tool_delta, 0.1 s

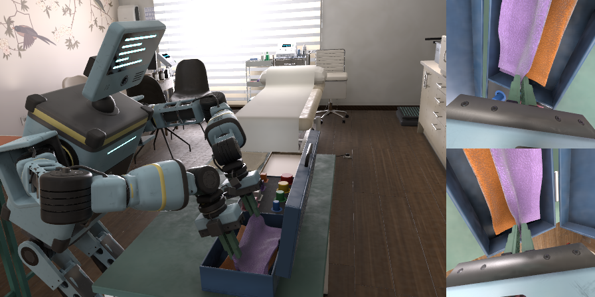R -7 559 830, 34 93 -11, 89 -36 -28, 6. L 59 558 1034, 34 93 -11, -89 36 28, 4. Base. Camera 654, -2 32 95, 100 7 0

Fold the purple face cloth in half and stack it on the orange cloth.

R500487505498500500502 L500513506503500500499 B500500500
